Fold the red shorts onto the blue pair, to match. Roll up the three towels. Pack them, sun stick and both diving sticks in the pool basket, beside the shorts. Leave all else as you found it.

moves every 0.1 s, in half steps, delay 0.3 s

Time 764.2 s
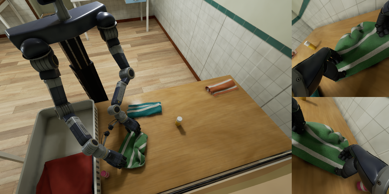C553 R455731297511599505592492463036t515521624i521572625m504572625r487572622l473575609e370676355 L473731340504599489407508537035t515478624i521428626m504428626r488428622l473425610e460673432

Ri500497500m500496500r500495500l500495500 Li500506500m500506500r500506500
R501510504t500505500i500497500m500495500r500495500l500495500 Lt500495500i500506500m500506500r500506500l500505500
Ri500497500r500495500l500495500 L500508502t500495500i500506500m500506500r500506500
Rt499504500i500497500m500495500r500495500l500495500 Lt500495500i500506500m500506500r500506500l500505500
Rt499505500i500497500m500495500r500495500l500495500 Lt500494500i500506500m500506500r500506500l500506500
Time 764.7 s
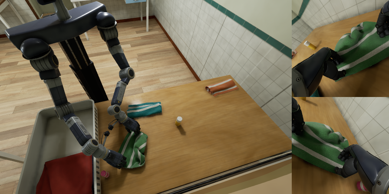C553 R455731297511599505592492463029t515524624i521569625m504567625r487567622l473570609e370676355 L472731339504599489407508537026t515475625i521435626m504434626r488434622l473429610e460673432

Ri500497500m500495500r500495500l500495500 L501510504t501494500i500507500m500506500r500506499l500506500
Rt499505500i500497500m500495500r500495500l500495500 Lt500494499i500507499m500506499r500506499l500506500
R499508504t500505500i500497500m500495500r500495500l500495500 Lt500493499i500507499m500506499r500506500l500506500
Rt500506500i500497501m500495500r500495500l500494500 L501508504t500494500i500506499m500506500l500506500
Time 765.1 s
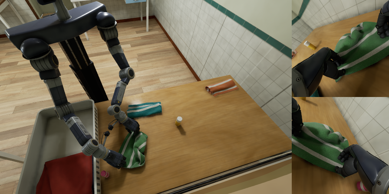C553 R455731297510599505592492463021t515527625i521565625m504561625r487560622l473563609e370676355 L472731339504599489407508537014t515471625i521442626m504442626r488442622l473437610e460673432

R501510504t499506500i500496501m500495500r500495500l500494500 L501508504t500497500i500505499m500505500r500505500l500506500
Rt499506500i500495500m500495500r500494500l500494500 Lt500499500i500505499m500506500r500505500l500506499
Rt499506500i500493500m500494500r500494500l500494500 Lt501490497m500503498l500506499
Rt499506500i500493500m500494500 Lt502477493i498510496m501505497
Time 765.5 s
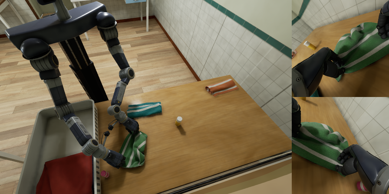C553 R455731297511599505592492463011t516533625i521562626m504555625r487554622l472556609e370676355 L473731339504599489407508537004t515467625i521448626m504448626r488448622l472444610e460673432

Rt499502499i500493499m500494499 Lt503466486i498516493m501508495l500502500
Ri500492498m501498499 Lt504465484i498518492m501509495
Rt500506498m501497498 Lm501510495
Rt501518495i500492497m501494497 Lt505466484
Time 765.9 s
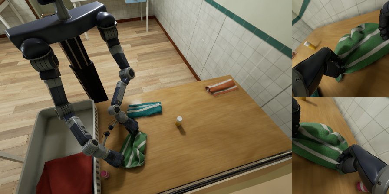C553 R456730297511599505592491463003t515535626i521555627m503551627r487548622l472550610e370676355 L473731339505599489408508537002t515466625i520449626m504449626r488453622l472451609e460673432

Rt502529489i499487494m501491496
Rt503536483i498482491m501489494 Lt504465484
R497512505i498482492 Li498519491
Rt503534484
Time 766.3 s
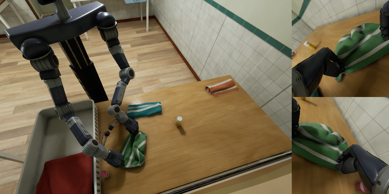C553 R456731297511599504592491463001t516536625i521553626m504551626r487548622l472549610e370676355 L473731339505599489407509537000t515465625i521450625m504450625r488453622l472451609e460673432

hold
R499512504 Li497519491
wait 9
R497510505
hold
hold
R498502502 L499502504
R500494500502498502500 L501492504
R502484500 L501484504
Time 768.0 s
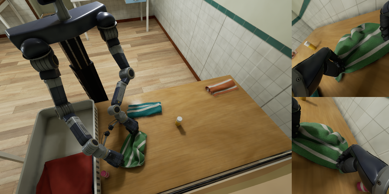C553 R456731297511599504592491463000t516538625i521553626m503551626r487548622l472549610e370676355 L473731339505599489407509537000t516465625i522449626m504450626r488453622l472451609e460673432

R502476502 L501478504
R503470503500500498500 L503472503498500498500
R503466503497502495500 L502466502497500495500
R503464503497502495500 L505464503499500494500
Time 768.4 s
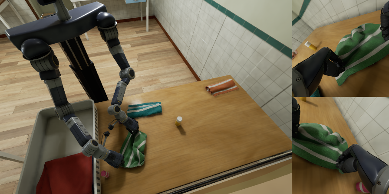C553 R456729296510599506593492464000t516538625i521553626m503551626r487547622l472549610e370676354 L473728339504599489407508537000t516464625i522449626m504450625r488453622l472451609e461673433

R505464503499500494500 L507464503499502494500
R507460503499500494500 L508462500497502495500
R507458503497502495500 L509460502497500495500
R507456503497502495500 L509456504496500493500
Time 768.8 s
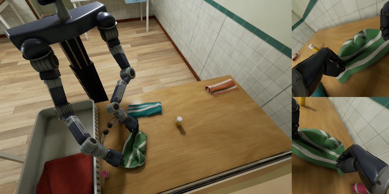C553 R457721296514599504592489463000t516538625i521553626m503551626r487547622l472549610e369676355 L474721339508599488408512537000t516464625i522449626m504450625r488453622l472451609e462673434

R507456505497500495500 L509456502498502492500
R507454505496500493500 L509456502499502494500
R507454505498502492500 L509454504497500495500e516492499
R507454505498502492500 L511454504496502493500
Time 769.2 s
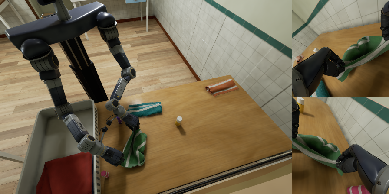C553 R459712296518598502591484463000t516539625i521553626m503551626r487547622l472549610e368676355 L476712339513598486409517537000t516464625i522449626m504450625r488453622l472451609e464672434

R507452505496504493500 L511452506496504491500
R508448507496504491500 L511450506496504491500
R508448510496504491500 L511450506496504493500
R508448508496504493500 L513448505496504493500
